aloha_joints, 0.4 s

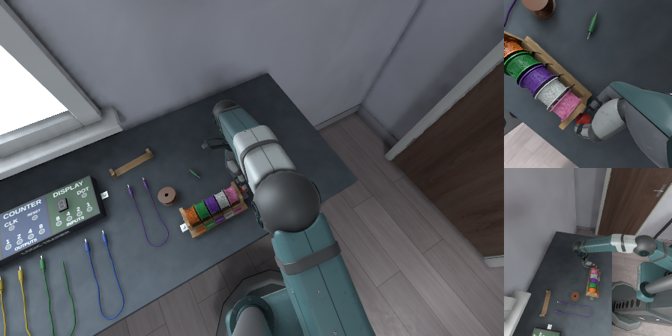R joints -93 64 58 84 -7, 22 508 52, 13 -88 -46, -13 44 -89, 11, tips 17 28 124, 15 64 125, 6 44 63. Torso joints 604. Base. Head 72 63. Camera -40 234 735, 14 43 -89, 95 -32 0
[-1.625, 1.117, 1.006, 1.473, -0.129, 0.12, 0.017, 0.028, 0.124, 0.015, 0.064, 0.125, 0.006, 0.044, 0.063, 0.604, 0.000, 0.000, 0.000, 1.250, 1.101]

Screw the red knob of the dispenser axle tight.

[-1.623, 1.267, 0.772, 1.697, -0.122, 0.00, 0.017, 0.027, 0.124, 0.015, 0.066, 0.125, 0.006, 0.045, 0.063, 0.604, 0.000, 0.000, 0.000, 1.249, 1.101]
